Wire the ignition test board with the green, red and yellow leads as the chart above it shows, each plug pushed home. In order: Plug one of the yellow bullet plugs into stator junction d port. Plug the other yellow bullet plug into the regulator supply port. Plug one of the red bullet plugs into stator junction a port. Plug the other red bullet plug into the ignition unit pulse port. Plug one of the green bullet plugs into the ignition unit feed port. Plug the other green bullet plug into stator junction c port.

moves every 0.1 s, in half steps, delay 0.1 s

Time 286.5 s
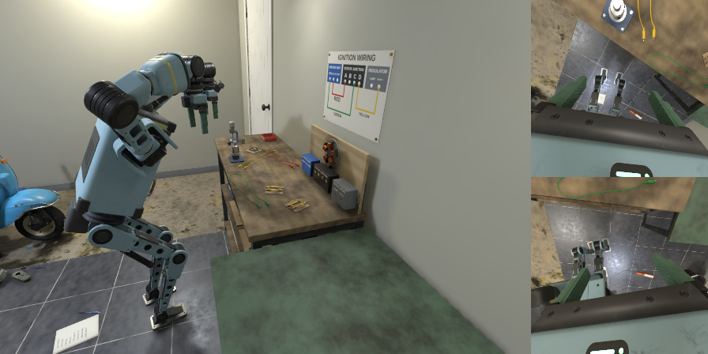C525 R438564488501600500557500418110e399530424 L429572585500600500557499418110e371537631

hold
B500499499
B501496495
B502492489
B504488483
B505485479
B505481474
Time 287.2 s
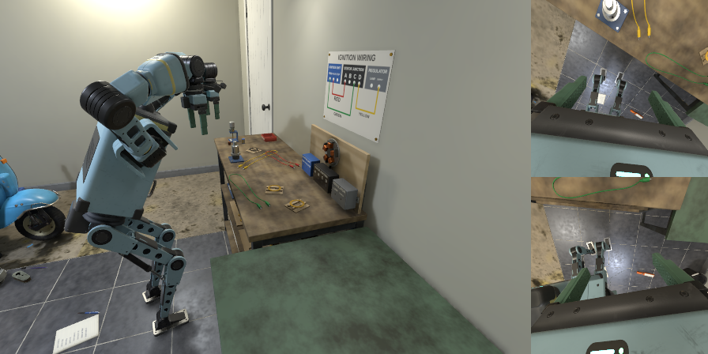C525 R439564483501600500555499416110e399530420 L433572580501600500555499416110e376537628

B506477469
B507474465
B507472461
B508469457
B508467454
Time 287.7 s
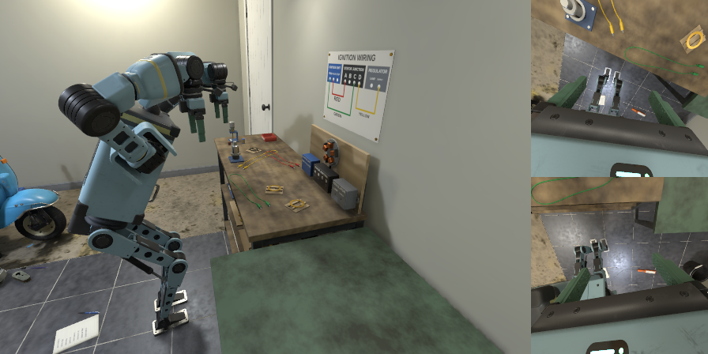C525 R442564462501600500545500410110e395530404 L448572559500600500544499410110e398537614

B509465452
B509463450
B509462448
B509461446
B510461446
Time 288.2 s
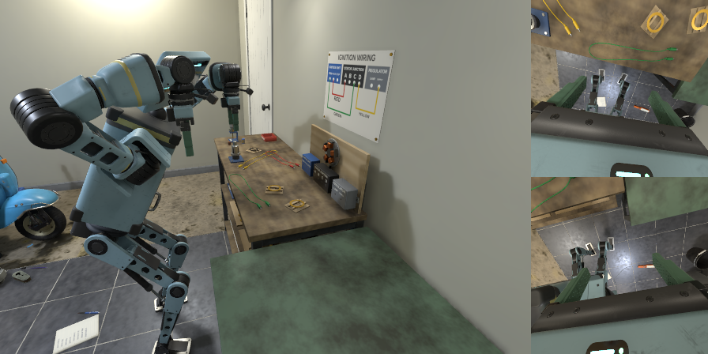C525 R443564430501600500527500404110e385530382 L466572524500600500527499404110e427537587

B510461446
B510461447
B509462449
B509464450
B509465452
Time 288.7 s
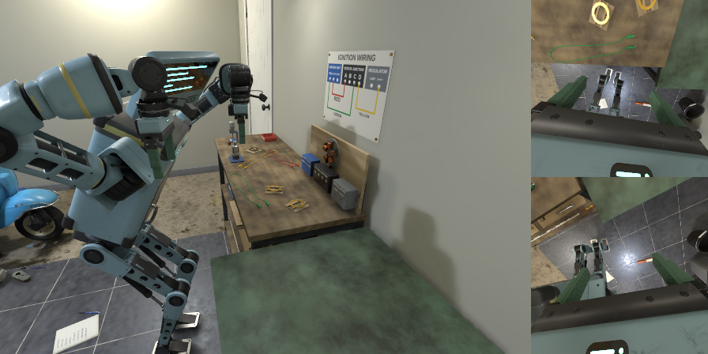C525 R437564395501600500508500400110e371530360 L479572483500600500507500400110e452537553

B508467455
B507469458
B507472461
B507475466
B506479470
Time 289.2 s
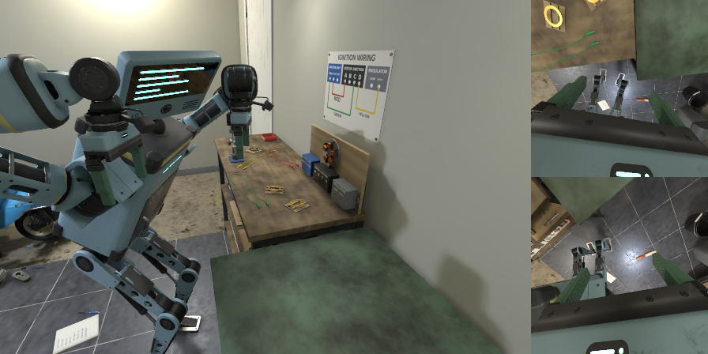C525 R426564368501600500491500400110e355530344 L482572447500600500491500400110e468537520

B505482475
B504485479
B503489485
B502493490
hold
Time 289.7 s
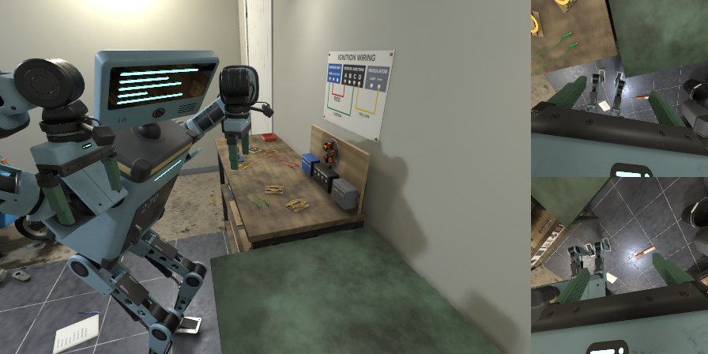C525 R418564354501600500482500402110e346530337 L481572428500600500482500402110e474537502

hold
hold
hold
hold
L499506514500506500460
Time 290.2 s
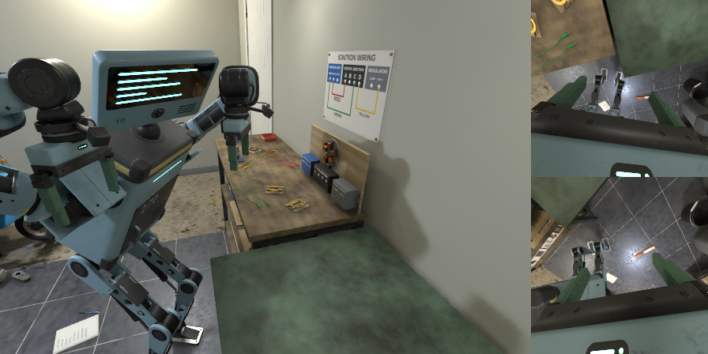C525 R418564354501600499481500402110e345530336 L481572427500600499481499402110e474537501

L498512535499514498460
L497520558498522496460
L494526574499528494460
L491530586499532494460e508520593
L491534595498536496460e504526602
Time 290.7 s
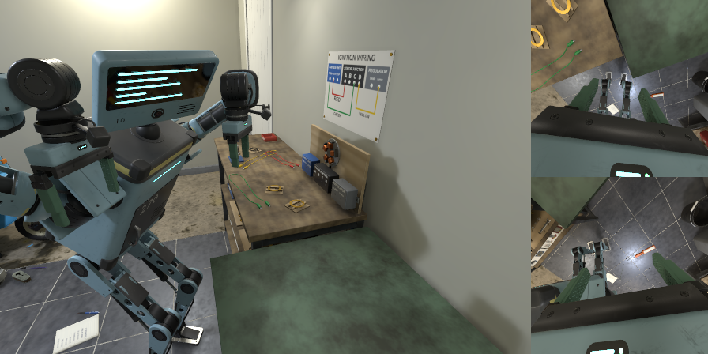C525 R418564353501600500481500402110e345530336 L481576438503600498467499406064e477540513

L492534597498536496472
L492534597497536495500
L492534597497536495500
L491534598497538495500
L492534597498538496500
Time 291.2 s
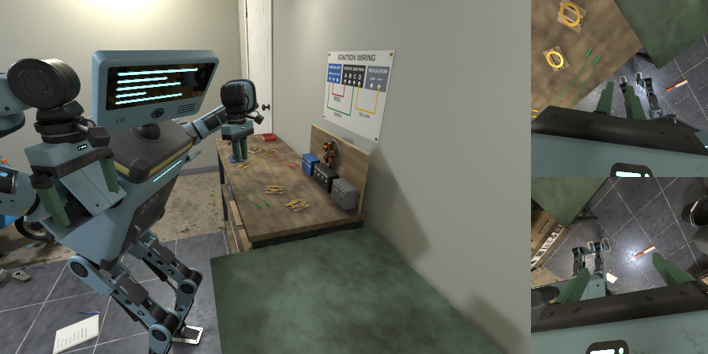C525 R418564353501600500481500402110e345530336 L479585464507600494437500422022e477550542

L492534597496536497500e455552603
L492536597496536497500e442554605
L492534597496536497500e432556602
L492534597496536497500e422558593
L492534597495538498500e408554587
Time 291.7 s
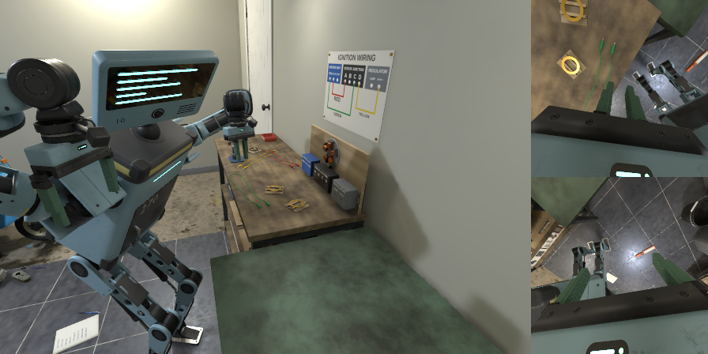C525 R418564353501600500481500402110e345530336 L477595491508599487414500448022e463565570

L492536597495538498500e397550579
L491534595495538498500
L491534595495536498500
L492534597495536498500
L492534597495538498500
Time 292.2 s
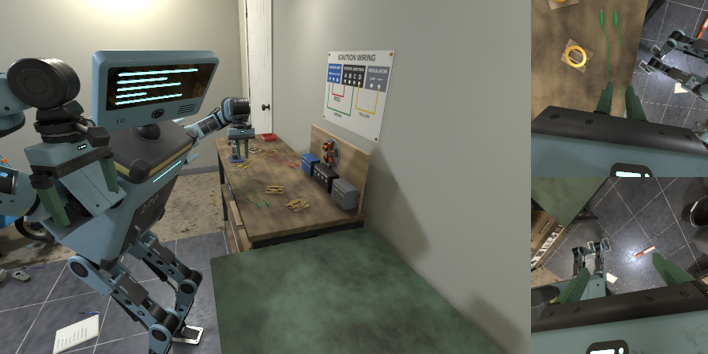C525 R418564353501600500481500402110e345530336 L474605517504598479402500481022e436579590

L492534597496538500500
L494534596496538500500
L494536596496538500500e432516509
L492536597494538501500e448516505
L493534599494538501500
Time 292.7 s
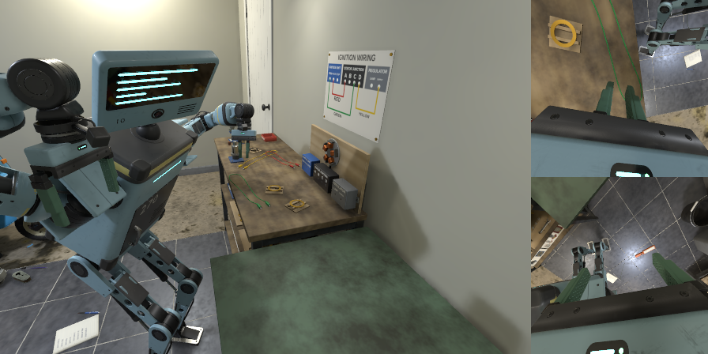C525 R418564353501600500481500402110e345530336 L472614543496596474401500515022e412584596

L493536599496538500500
L493538594496536502500
L493534585496532502500
L495532573496530502500
L498526556498522501500e503506501
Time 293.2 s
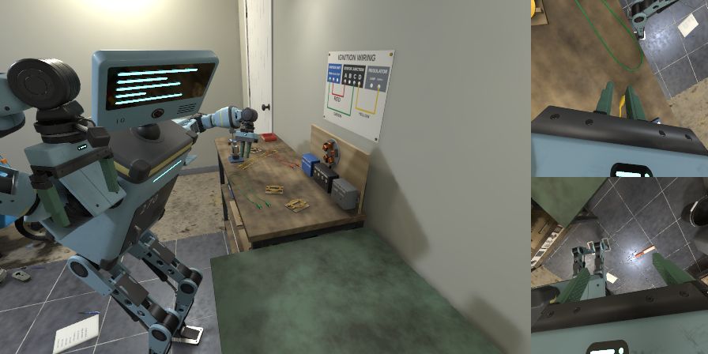C525 R418564353501600500481500402110e345530336 L470624569485594471412500547022e404585596

L499518537500514500500
L500508518500508500500
hold
hold
hold
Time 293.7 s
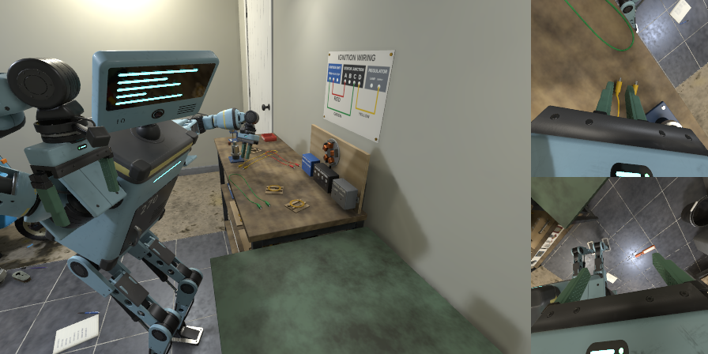C525 R418564353501600499481500402110e345530336 L470628578481594472418500557022e405586596

L499520503
L499542507500498500500
L499554507
L499554507
L500546504
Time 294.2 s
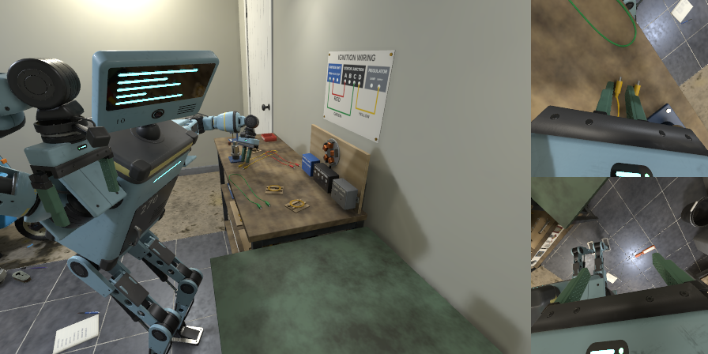C525 R418564353501600499481500402110e345530336 L470635579481594471418500557022e404586596

L500536500502500499478
L500520500
L500506500
hold
hold
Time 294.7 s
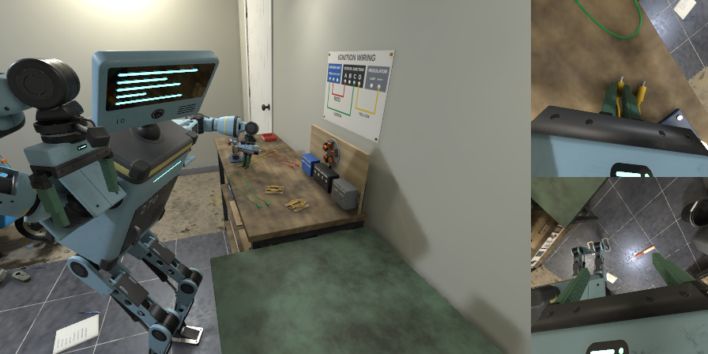C525 R418564353501600500481500402110e345530336 L469643579481594472418500557011e404585596

L506486494501494502500
L512466489501488502500
L517444482500484500500e510506502
L521430475500480500500
L526424473500478500500
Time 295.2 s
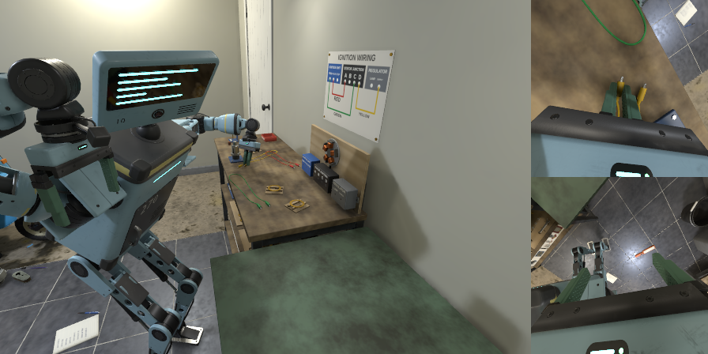C525 R418564353501600499481500402110e345530336 L472636577483594471414499550011e405586596

L529426469498474501500
L533442464498470501500
L536464461500466500500
L538484457500464500500
L540496456499464498500
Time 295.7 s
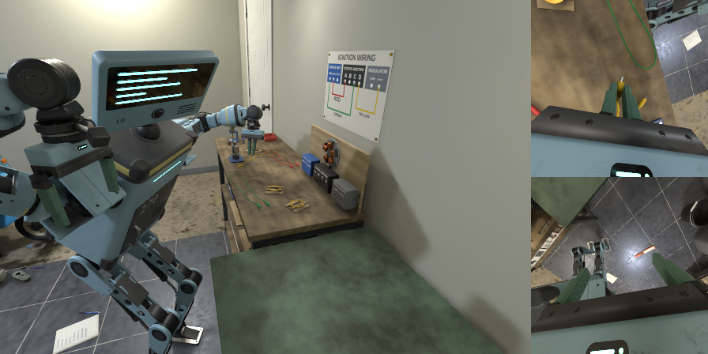C525 R418564353501600499481500402110e345530336 L480620568490594468403499526011e411585596

L540502456499464498500
L538504457500464500500
L539504459500464500500
L541502458499464498500
L540502456499464498500
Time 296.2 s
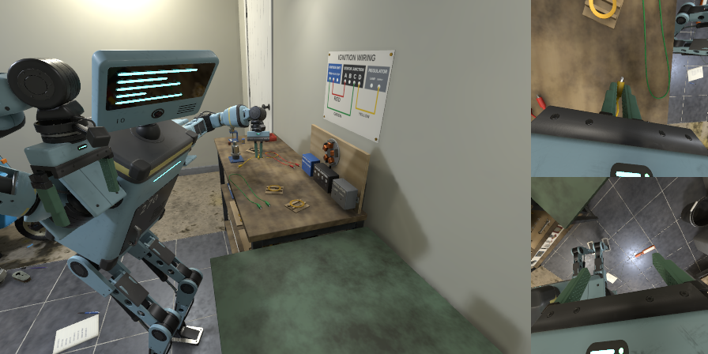C525 R418564353501600499481500402110e345530336 L491620556502594466400499492011e418583595

L538502457500464500500
L538502457500462500500
L538502457500462500500
L539502459500464500500
L539502459500464500500
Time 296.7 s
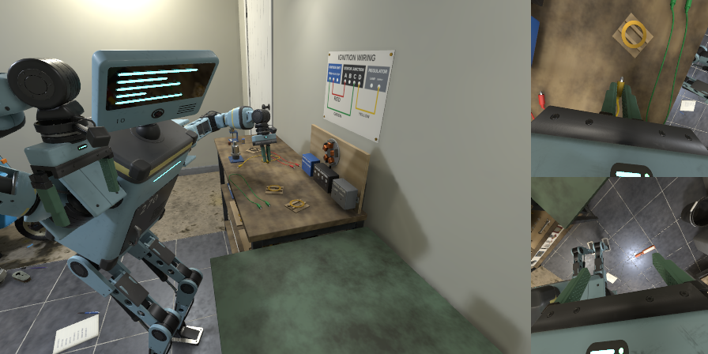C525 R418564353501600499481500402110e345530336 L502620545514594469409500459011e426583593

L540504456499464498500
L540504456499464498500
L539502459500464500500
L539502459500464500500e549492481
L540502456500462500500e550490478
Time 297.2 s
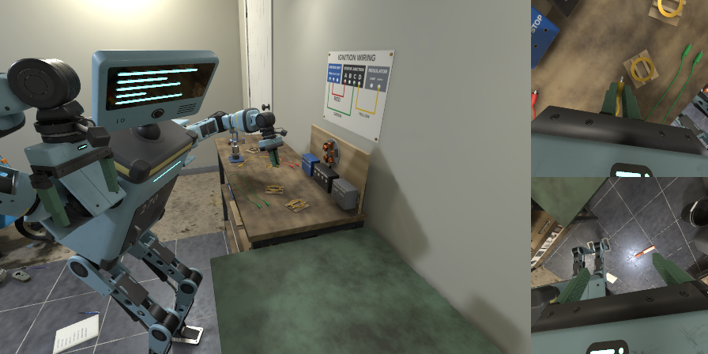C525 R418564353501600499481500402110e345530336 L512621533523594475428500431011e438582590

L540502456499462498500e550490476
L539504459500464500500
L539502459500464500500
L538502457500464500500
L538502457500464500500
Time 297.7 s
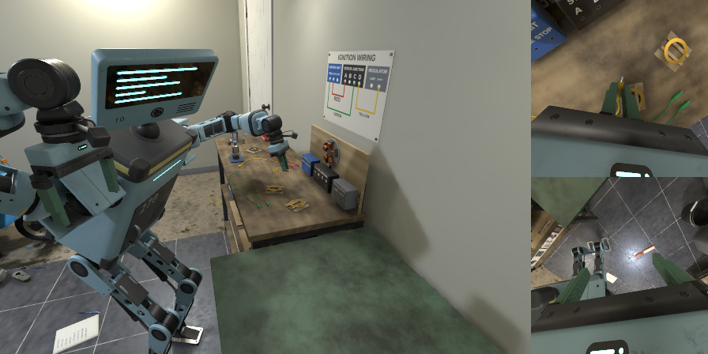C525 R418564353501600499481500402110e345530336 L523622521530594485456499410011e452580582

L538502457500464500500
L539504459500464500500e550488458
L541504458499464498500
L541500458499464498500
L538500457500464500500
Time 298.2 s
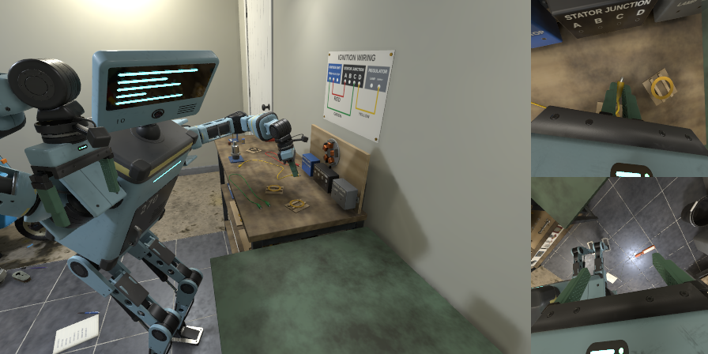C525 R418564353501600499481500402110e345530336 L534623510533594495488499401011e466578570

L538504457502464499500
L542508460502464499500
L543512466500468500500
L543522479500478500500
L541532492499486498500
